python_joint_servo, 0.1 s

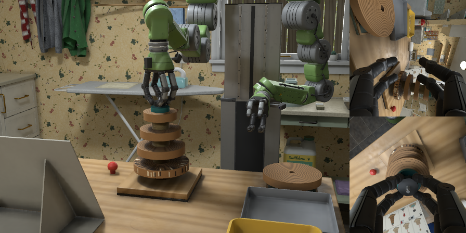R joints 2 40 58 13 122 145 61, 648 -222 1134, 0 0 -100, 51 86 0, 15, tips 19 -15 146, 18 16 146, -18 17 146, -18 -17 146. L joints -44 -31 5 130 110 57 40, 448 52 1032, 96 -9 -27, 27 -3 96, 38, tips 18 28 146, 18 -27 146, -18 -27 146, -18 27 146. Torso joints 791. Base. Camera 1856 139 1391, -94 -25 -24, -25 97 -2
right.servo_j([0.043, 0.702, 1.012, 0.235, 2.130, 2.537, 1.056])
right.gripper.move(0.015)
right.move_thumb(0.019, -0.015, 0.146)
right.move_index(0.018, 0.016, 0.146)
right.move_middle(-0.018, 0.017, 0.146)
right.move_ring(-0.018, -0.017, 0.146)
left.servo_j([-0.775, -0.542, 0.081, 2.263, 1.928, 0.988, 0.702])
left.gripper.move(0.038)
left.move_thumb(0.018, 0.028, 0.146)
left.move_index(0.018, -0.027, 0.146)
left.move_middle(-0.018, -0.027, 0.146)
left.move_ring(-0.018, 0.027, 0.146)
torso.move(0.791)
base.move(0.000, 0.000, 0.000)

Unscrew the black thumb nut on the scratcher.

right.servo_j([0.042, 0.715, 1.028, 0.191, 2.153, 2.508, 0.565])
right.gripper.move(0.000)
right.move_thumb(0.018, 0.000, 0.140)
right.move_index(0.018, -0.003, 0.137)
right.move_middle(-0.018, -0.001, 0.138)
right.move_ring(-0.018, 0.002, 0.138)
left.servo_j([-0.773, -0.543, 0.082, 2.263, 1.931, 0.987, 0.699])
left.move_thumb(0.018, 0.028, 0.147)
